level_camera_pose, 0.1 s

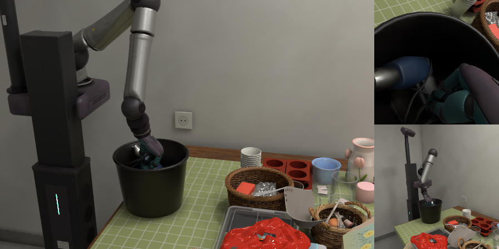R -159 703 1431, -38 92 6, 91 37 20, 0, tips 14 43 124, 21 49 125, 6 47 125, -13 47 122, -27 49 109. Camera 865, -1 36 93, 100 2 0
R460676608462592506591537520000t500500500i500500500m500500500r500500500l500500500

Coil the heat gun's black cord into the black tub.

R458677606461592501578532553000t506539477i497477488m499489494
